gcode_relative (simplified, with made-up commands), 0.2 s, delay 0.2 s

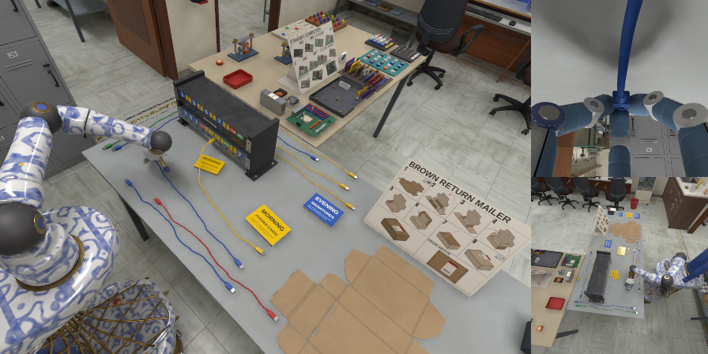R 507 292 56, 5 64 -76, -83 45 32, 6, tips 0 -13 145, 13 8 145, -4 2 145. Base. Camera 188 -579 944, 51 39 -77, 69 -72 8

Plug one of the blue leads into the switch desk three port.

G91 G1 X3.7 Y14.2 Z18.2 A0.7 B-0.3 C-6.3 S0.0
M100 (thumb) 0.0 2.0 -1.2
M100 (index) 0.2 -1.5 -0.6
